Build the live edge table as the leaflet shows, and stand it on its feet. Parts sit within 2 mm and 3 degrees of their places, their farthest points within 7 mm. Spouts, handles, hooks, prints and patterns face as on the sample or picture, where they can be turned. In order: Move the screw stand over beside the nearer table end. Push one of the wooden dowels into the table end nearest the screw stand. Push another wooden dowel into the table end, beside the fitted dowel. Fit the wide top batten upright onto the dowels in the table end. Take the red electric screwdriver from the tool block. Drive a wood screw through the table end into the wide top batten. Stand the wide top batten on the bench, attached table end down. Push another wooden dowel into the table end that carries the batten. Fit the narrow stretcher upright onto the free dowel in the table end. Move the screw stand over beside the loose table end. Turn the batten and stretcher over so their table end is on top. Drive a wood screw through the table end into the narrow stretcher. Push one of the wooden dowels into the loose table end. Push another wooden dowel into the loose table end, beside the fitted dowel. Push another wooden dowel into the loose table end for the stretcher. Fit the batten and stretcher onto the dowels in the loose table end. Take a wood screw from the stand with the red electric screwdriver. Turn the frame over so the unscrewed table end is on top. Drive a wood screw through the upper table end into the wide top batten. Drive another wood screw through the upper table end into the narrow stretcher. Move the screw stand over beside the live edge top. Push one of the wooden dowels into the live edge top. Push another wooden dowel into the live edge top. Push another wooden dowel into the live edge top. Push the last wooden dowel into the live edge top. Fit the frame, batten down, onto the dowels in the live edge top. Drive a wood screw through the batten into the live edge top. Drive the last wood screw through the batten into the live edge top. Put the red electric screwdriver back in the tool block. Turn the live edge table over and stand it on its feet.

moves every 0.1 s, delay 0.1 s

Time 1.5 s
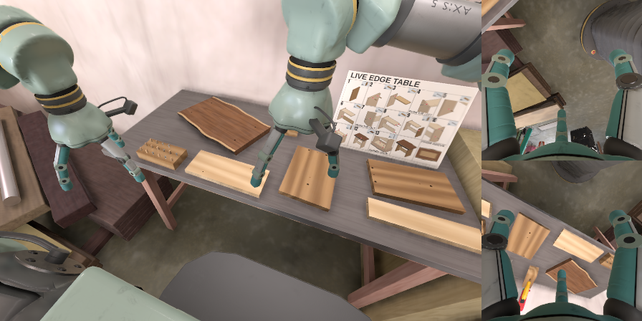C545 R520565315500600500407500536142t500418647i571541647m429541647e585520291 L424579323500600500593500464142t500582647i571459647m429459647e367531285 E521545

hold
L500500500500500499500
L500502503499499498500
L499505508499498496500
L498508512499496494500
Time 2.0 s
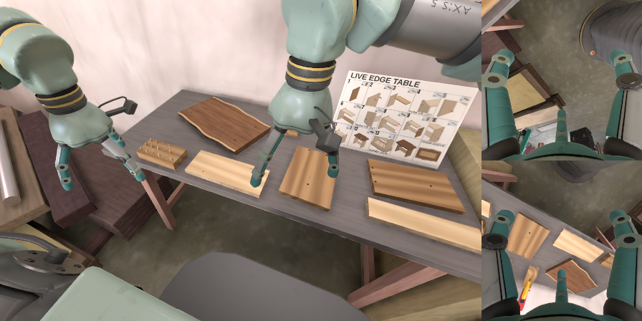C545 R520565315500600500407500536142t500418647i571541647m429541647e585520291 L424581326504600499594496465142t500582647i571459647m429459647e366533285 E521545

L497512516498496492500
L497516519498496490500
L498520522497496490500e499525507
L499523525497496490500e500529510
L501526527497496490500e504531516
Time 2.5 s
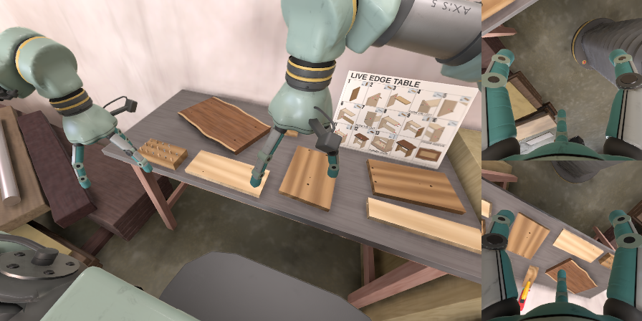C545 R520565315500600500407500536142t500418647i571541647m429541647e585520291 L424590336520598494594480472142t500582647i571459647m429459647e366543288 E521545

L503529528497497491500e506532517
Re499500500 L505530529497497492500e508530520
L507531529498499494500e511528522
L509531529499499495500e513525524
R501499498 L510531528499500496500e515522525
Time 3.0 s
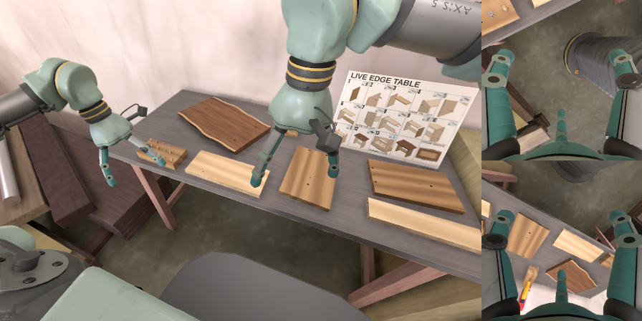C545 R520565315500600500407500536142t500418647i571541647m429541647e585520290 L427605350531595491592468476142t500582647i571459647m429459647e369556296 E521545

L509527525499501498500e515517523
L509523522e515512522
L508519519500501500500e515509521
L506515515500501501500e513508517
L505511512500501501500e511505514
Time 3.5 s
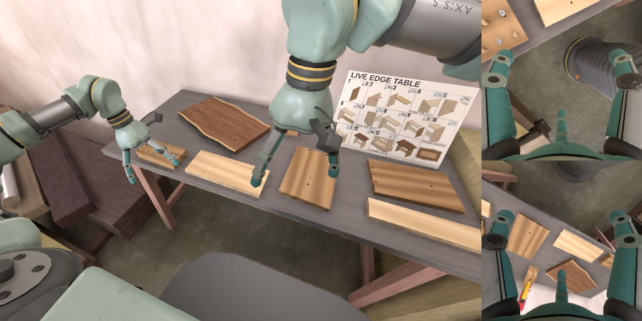C545 R520565315500600500407500536142t500418647i571541647m429541647e585520290 L430615360532594489591466475142t500582647i571459647m429459647e375561305 E521545

L503507508e508503510
L502503504e506501508
hold
hold
hold
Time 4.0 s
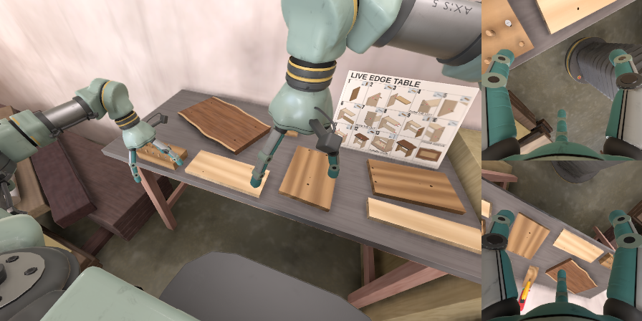C545 R520565315500600500407500536142t500418647i571541647m429541647e585520290 L430617362531594489591467475142t500582647i571459647m429459647e377562307 E521545

hold
hold
L501497497
hold
L501497497
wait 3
L500499504501501502500t500495500i496503500m504503500
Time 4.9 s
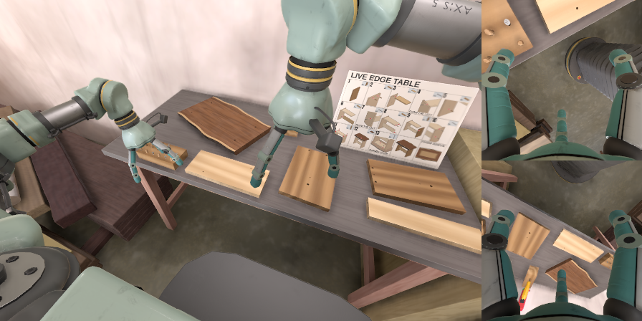C545 R520565315500600500407500536142t500418647i571541647m429541647e585520290 L431616361531594489591467475142t500582647i571459647m429459647e377561307 E521545

L499501511502502504500
L498503521503503507500t500495500i496502500m504502500
L497505531504504510500t500496500i496502500m504502500
L496507542506505513500t500498501i495503501m505503501
L495509548507505515500t500484503i477513504m523513504
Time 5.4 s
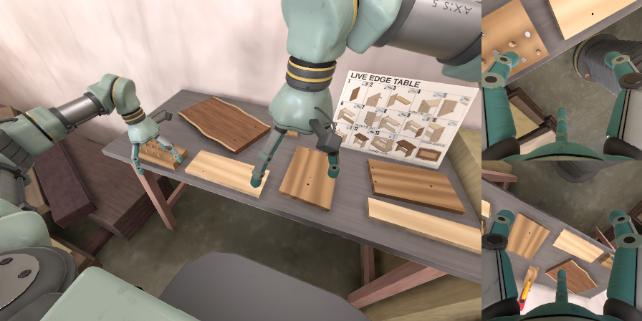C545 R520565315500600500407500536142t500418647i571541647m429541647e585520290 L428619375517598493593482467131t500575647i563464647m437464647e384563315 E521545

L494509547506505515500t500498501i495503501m505503501
L495507540506505513500t500485502i480511502m520511502
L496504529504504510500t500508498i511493497m489493497
L497502519504503507500
L499500509t500510497
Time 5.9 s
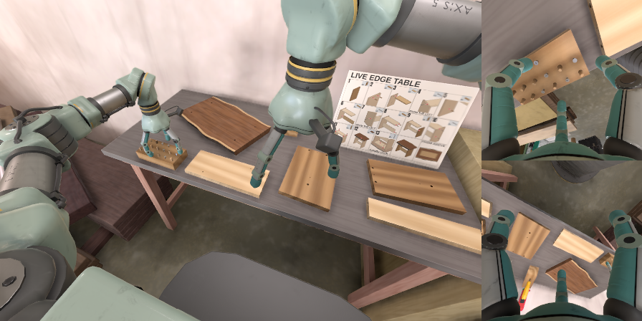C545 R520565315500600500407500536142t500418647i571541647m429541647e584520290 L426622390501600499592498461119t500571648i557467649m443467649e397563326 E521545

Li507496498m493496498
hold
hold
hold
hold
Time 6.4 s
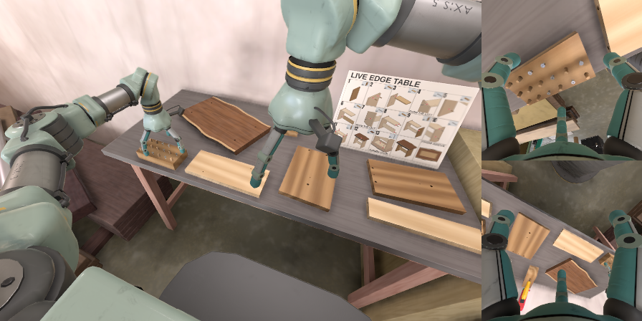C545 R520565315500600500407500536142t500418647i571541647m429541647e585520290 L426623392500600500592500461132t500574646i564463647m436463647e398563326 E521545

hold
L500502498
L500507498
L501513498
L501516499
L501517498
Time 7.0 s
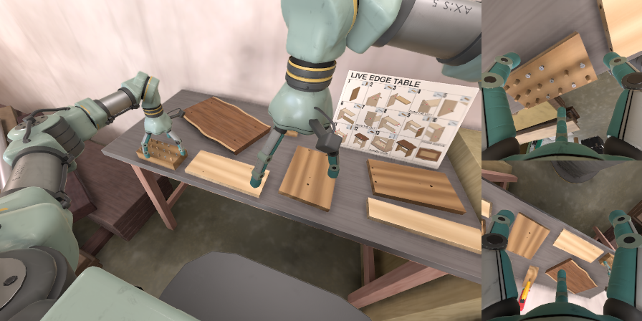C545 R520565315500600500407500536142t500418647i571541647m429541647e585520290 L426627392500600500592500461132t500574646i564463647m436463647e398565326 E521545

L500515498
L501513498
L501512499
L501510499
L500507498
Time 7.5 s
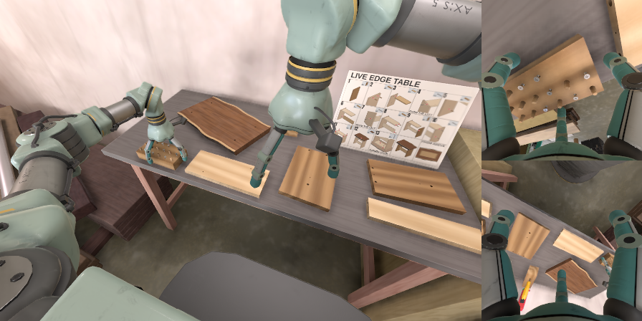C545 R520565315500600500407500536142t500418647i571541647m429541647e585520290 L426634392500600500592500461132t500574646i564463647m436463647e399569326 E521545

hold
hold
hold
Lt500494500i497502500m503502500
Lt500493500i496503500m504503500
hold
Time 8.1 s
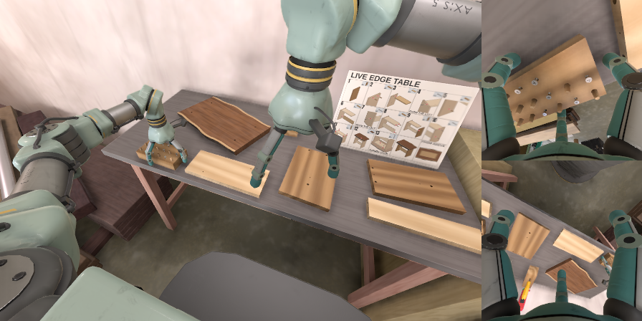C545 R520565315500600500407500536142t500418647i571541647m429541647e585520290 L426635391500600500592500461123t500568646i561465647m439465647e399569326 E521545

Li496502500m504502500
Li496502500m504502500
Lt500499500i496502500m504502500
Lt500498500i496502500m504502500
Lt500497500i496502500m504502500
Lt500497500i496502500m504502500
Lt500497500i496503500m504503500
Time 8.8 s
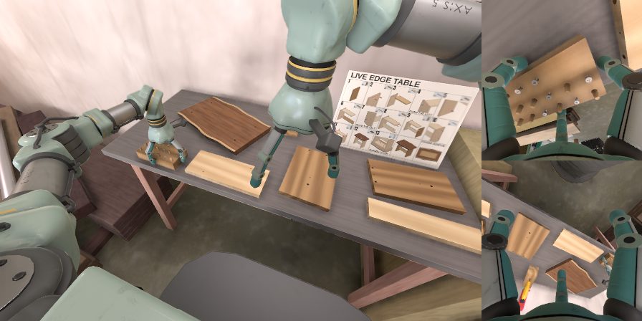C545 R520565315500600500407500536142t500418647i571541647m429541647e585520290 L426635391500600500592500461110t500564646i554469647m446469647e399569326 E521545

Lt500497500i496503500m504503500
Lt500497500i496503500m504503500
Lt500496500i499500500m500499500
Lt500496500i500499500
Li493504500m507504500
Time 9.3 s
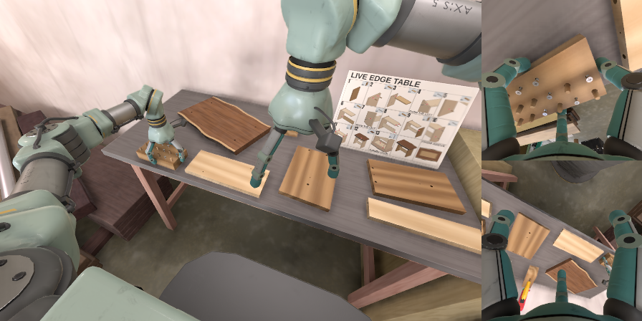C545 R520565315500600500407500536142t500418647i571541647m429541647e585520290 L426635391500600500592500461105t500560646i552470647m447469647e399569326 E521545

Lt500485500i478513498m523513498
Lt500474498i464521493m536521493
Lt500470497i461521491m540522491
hold
Lm539519491
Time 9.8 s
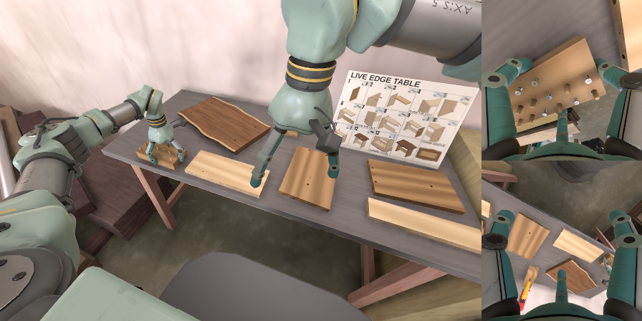C545 R520565315500600500407500536142t500418647i571541647m429541647e585520290 L426635391500600500592500461098t500558647i549473646m450473646e399569326 E521545

hold
Lt500472496
hold
hold
hold
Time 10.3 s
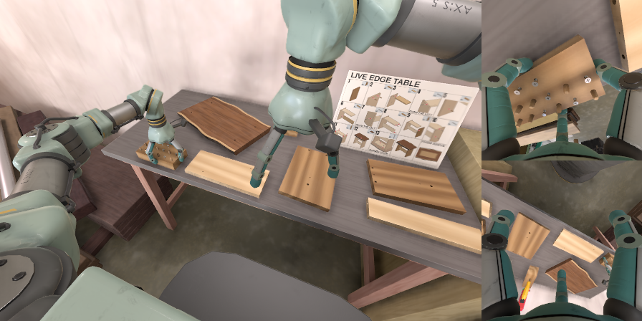C545 R520565315500600500407500536142t500418647i571541647m429541647e585520290 L426635391500600500592500461097t500556647i549473646m450473646e399569326 E521545

L501496498i461518491m539519491
L501493498
L501489499
L501485499
L501483498i460518491m540518491
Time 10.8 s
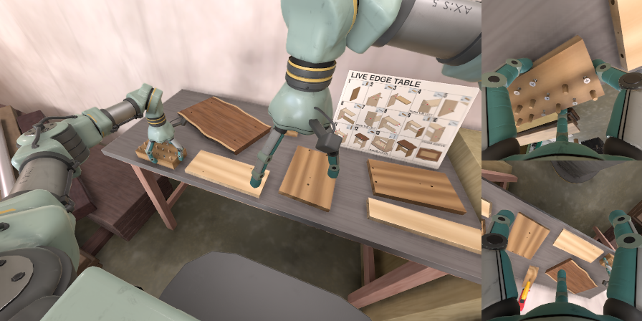C545 R520565315500600500407500536142t500418647i571541647m429541647e585520290 L426633391500600500592500461097t500556646i549473647m450473646e399568326 E521545

L501480498
L500477498
L500475499
L500475498
L501476498t500475497i460518490m541517491
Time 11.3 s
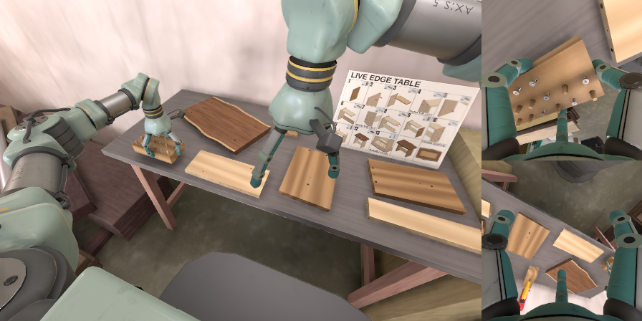C545 R520565315500600500407500536142t500418647i571541647m429541647e585520290 L426623391500600500592500461097t500555646i549473647m450473646e398563326 E521545

L501477498
L501482499
L501486499
Li459517490
L501495498
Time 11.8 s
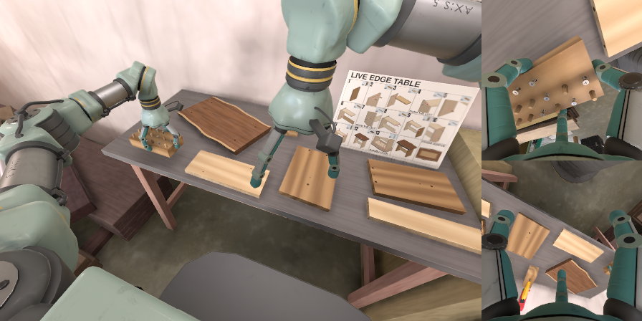C545 R520565315500600500407500536142t500418647i571541647m429541647e585520290 L426618391500600500592500461097t500555647i549472647m450472646e398560326 E521545

hold
Lt500476497m542517490
hold
B501500500
B507500500
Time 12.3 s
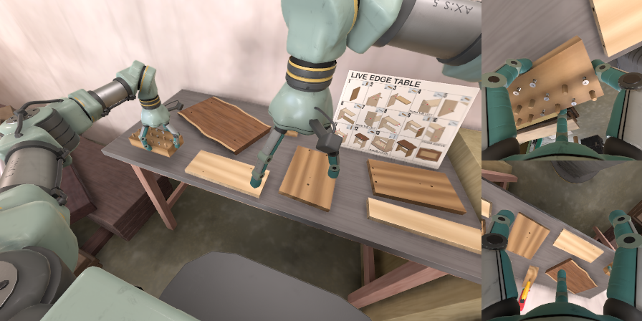C545 R520565315500600500407500536142t500418647i571541647m429541647e585520290 L426618391500600500592500461097t500555647i549472647m450472646e398560326 E521545

B518500500
B529500500
Lt500477497i458517490m543517490 B538500500
B542499500
B540499500
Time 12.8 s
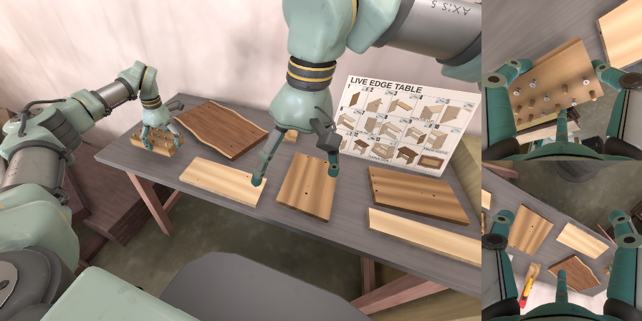C545 R521566316500600499407500536142t500418647i571541647m429541647e585520290 L426618392500600499592499461097t500555647i549472647m450472647e399560327 E521545

B533500500
B523500499
B510500500
hold
Lt500478497i458516490m543516490
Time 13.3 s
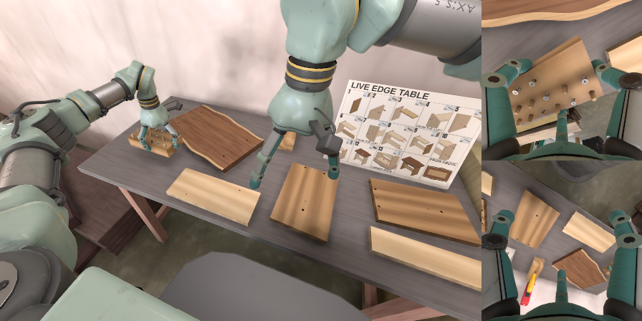C545 R520565314500600500407500536142t500418647i571541647m429541647e585519289 L425618390500600500592500461097t500555647i549472647m450472647e396560325 E521545

hold
hold
Lm542515491
hold
hold
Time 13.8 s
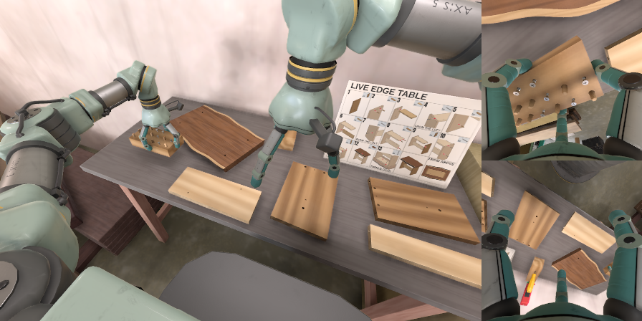C545 R520566315500600499407500536142t500418647i571541647m429541647e584520289 L426618391500600499592500461097t500554646i549472647m450471647e398560326 E521545

Lt500479498m543516490
hold
hold
Li459515490m543515490
R504499499 L504497498500501501500
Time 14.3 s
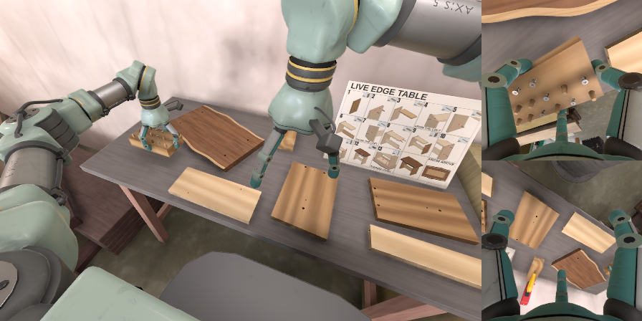C545 R520565315500600500407500536142t500418647i571541647m429541647e585520290 L426618391500600500592500461097t500554647i549472647m450471647e398560326 E521545

R509499497501500500500 L508497497500503501500
R518499494 L515497495501507501500
R530499492502500499500 L524497493501511500500
R541499491503500499500 L535498491501515500500
R552500489504500498500 L544498490500519501500
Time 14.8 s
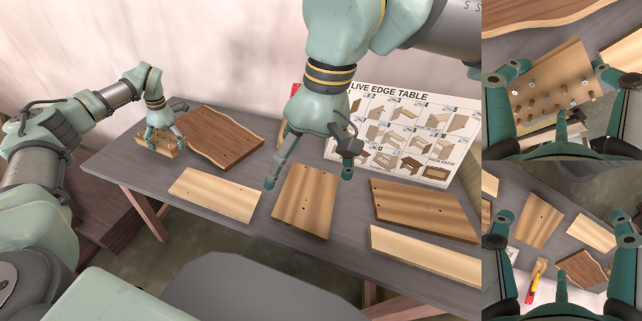C545 R532565313501600503407500536142t500418647i571541647m429541647e594520285 L436618389500600500585500447097t500554647i550471646m450471647e400561327 E521545

R558500488505500498500 L548498490500522501500t500481498i458515491
R561500488505500498500 L550498490500523501500
R560500488504500498500 L550499489500523500500
R560500487504500498500 L550499488501523500500i457515490m543515490
R560500487504500498500 L550499488501523500500
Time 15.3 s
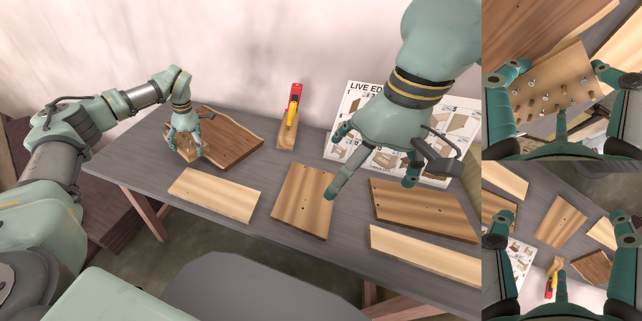C545 R560566308504599510407500536142t500418647i571541647m429541647e614521268 L458619385500600500560500420097t500554647i550471647m450471647e409561333 E521545

R560500487505500498500 L550499489501524500500
R560500488505500498500 L551498489500523500500
R560500488504500498500 L551499489500523500500e536504512
R560500488504500498500 L551499489501523500500
R560500488504500498500 L550499489501523500500
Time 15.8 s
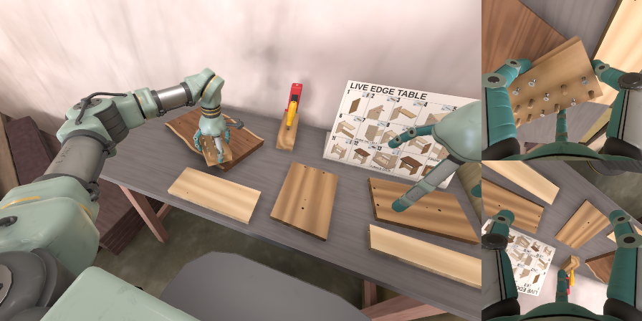C545 R587567304506598517407499536142t500418647i571541647m429541647e630524246 L482620381500600500526500403097t500554647i550471647m450471647e423562338 E521545

R557500489505501498500 L550499489501523500500
R550499489504501498500 L550498489501523500500t500482498i457514490m543514490
R540499491503500498500 L550499489501523500500
R528499493502500498500 L549499490501523500500
R517499496 L548500490501523500500
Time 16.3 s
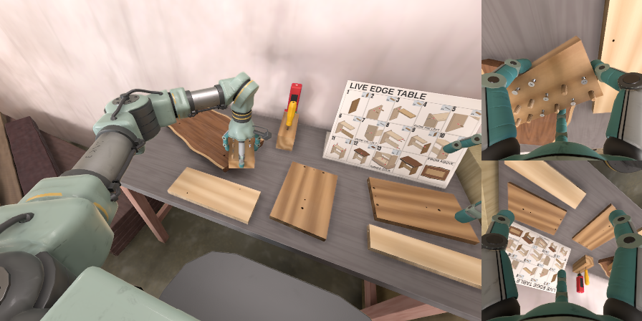C545 R607567300508597522407500536142t500418647i571541647m429541647e636529229 L505621377499600500489500401097t500554647i550471647m450470647e441560342 E521545

R507499498501500499500 L545501490501522500500
L540503491501519499500e539505499
L531507493501515499500
L521511494500510499500
L511512497501506500500t500483498i456513490
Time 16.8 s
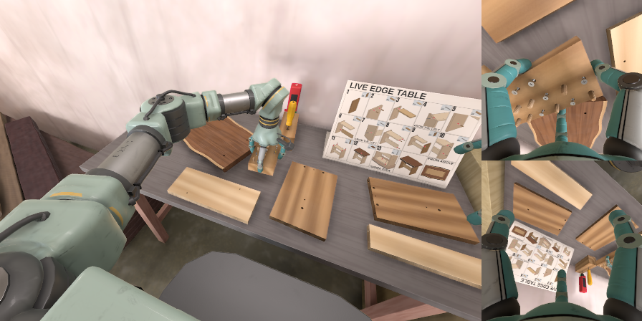C545 R608567300509597523407500536142t500418647i571541647m429541647e636529228 L521625373500600500464500407097t500554647i550471647m451470647e456562342 E521545

L504512498
L500509499
L499505499
hold
hold
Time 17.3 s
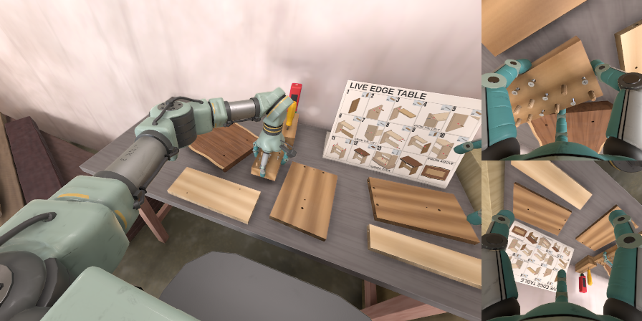C545 R608567300509597523407500536142t500418647i571541647m429541647e636529228 L522629373499600500463500407097t500554647i549471647m450470647e459564341 E521545

hold
Lt500484499i456513490m543513491
hold
R498498499 L497497499
R497497499 L497497500
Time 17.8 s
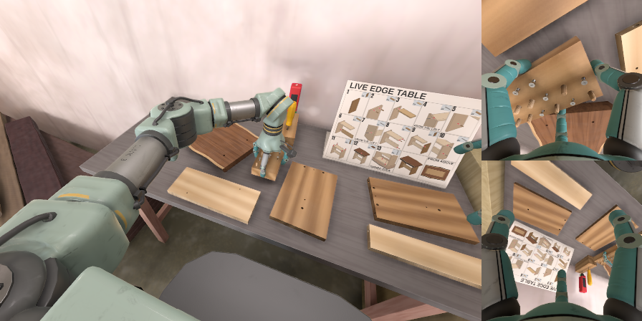C545 R608567300509597523407500536142t500418647i571541647m429541647e636529228 L521629373499600500463500407097t500553647i549470647m450470647e458565341 E521545

L497497500
R497497499
hold
Lt500485499i456513490m544513490
hold
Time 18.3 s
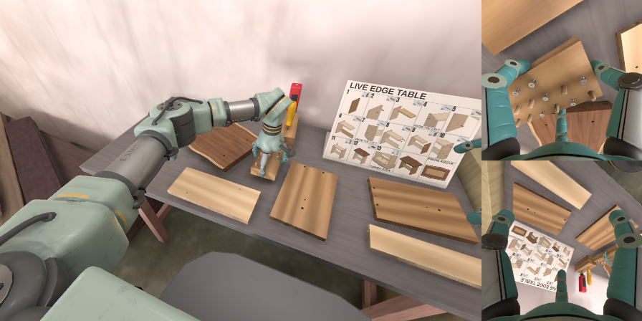C545 R608567300509597523407500536142t500418647i571541647m429541647e636529228 L521629374499600500463500407097t500553647i549470647m450470647e458564341 E521545

L499498499
L498500498t500486499m544512490
L498503497500501499500
L498507497
L498509496
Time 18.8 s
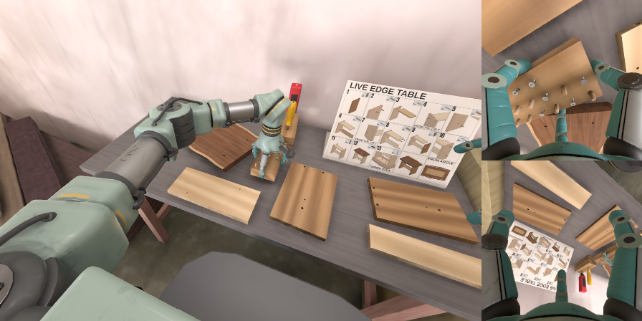C545 R608567300509597523407500536142t500418647i571541647m429541647e636529228 L521631373500600500462500408097t500553647i549470647m450470647e458566341 E521545

L498509497i456512490
L498507498
L498505499
L499503498
L499501499
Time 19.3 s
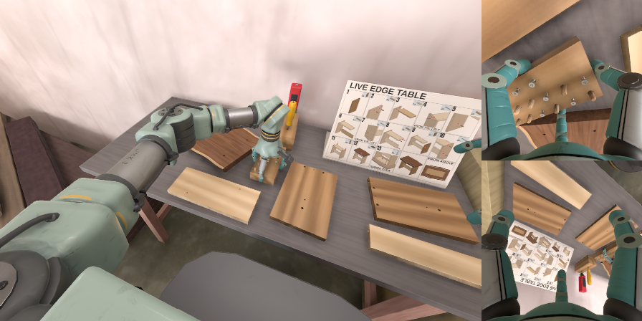C545 R608567300509597523407500536142t500418647i571541647m429541647e636529228 L521635373500600500462500408097t500553647i549470647m450470647e457568341 E521545

L499500499
hold
hold
L498501499t500491499i471512496m530512496
Lt500498500i493502500m507502500
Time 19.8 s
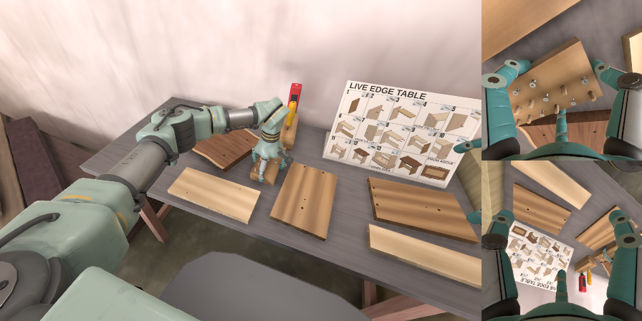C545 R608567300509597523407500536142t500418647i571541647m429541647e636529228 L521635373500600501462501408098t500554647i549470647m450470647e458568341 E521545

Lt500501500i501499500m499499500
L498501499499500500500t500502500i502498500m498498500
Lt500503500i502498500m498498500
L499500499t500507500i503498500m496497500
Lt500515500i512493500m488494500
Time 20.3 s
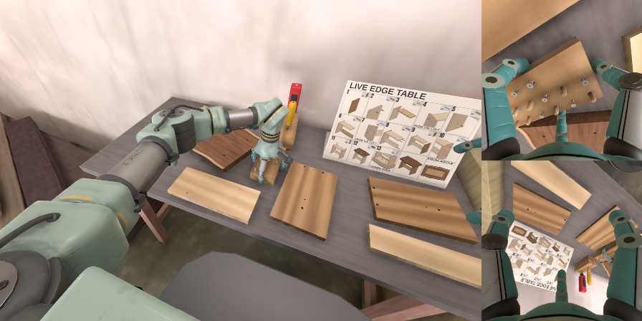C545 R608567300509597523407500536142t500418647i571541647m429541647e636529228 L521636373500600500462500408108t500560647i554467647m445467647e458569341 E521545

Lt500514500i511495500m490495500
Li507497500m494498500
hold
Li500501500
hold
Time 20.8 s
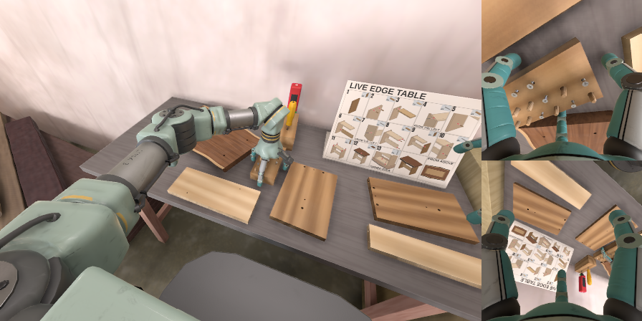C545 R608567300509597523407500536142t500418647i571541647m429541647e636529228 L521636373500600500462500408129t500572647i563464647m437464647e458569341 E521545

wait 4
L498498499
L498496499
L499493499
L499489499
L498481497
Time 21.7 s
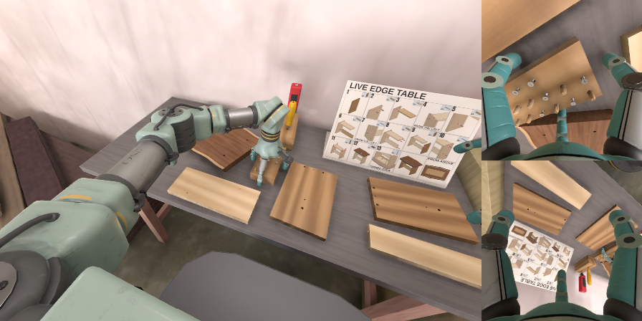C545 R608567300509597523407500536142t500418647i571541647m429541647e636529228 L521633373500600500462500408129t500572647i563464647m437464647e458568341 E521545

L496474494
L493470486
L490471477e485488503
L487477469e480493502
L486485466e480498501
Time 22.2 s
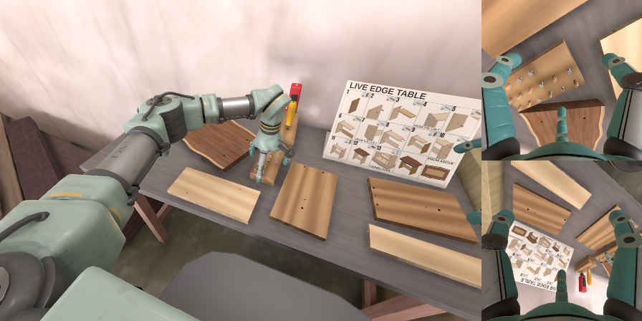C545 R608567300509597523407500536142t500418647i571541647m429541647e636529228 L518622366500600500462500408129t500572647i563464647m437464647e451561343 E521545

L487492470e483501500
L490497477
L494499487
R499499499
hold
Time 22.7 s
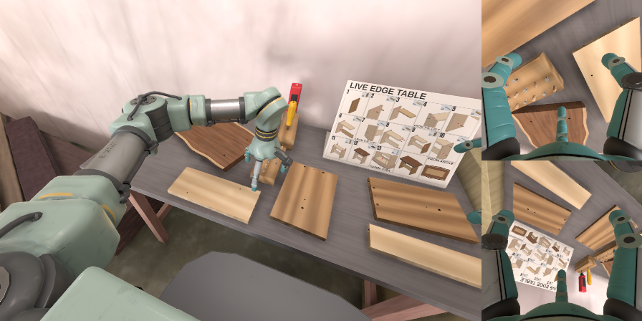C545 R608567300509597523407500536142t500418647i571541647m429541647e636529228 L514621357500600500462500408129t500572647i563464647m437464647e445562343 E521545

hold
hold
B501501500
B507505500
B517513500
B528522500
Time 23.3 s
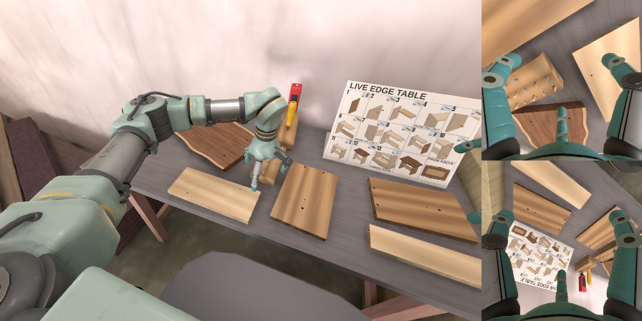C545 R608567301509597523407500536142t500418647i571541647m429541647e635529232 L514620357500600500462500408129t500572647i563464647m437464647e444562346 E521545

B537529500
B543534500
B545535500
B541532500
B533525501
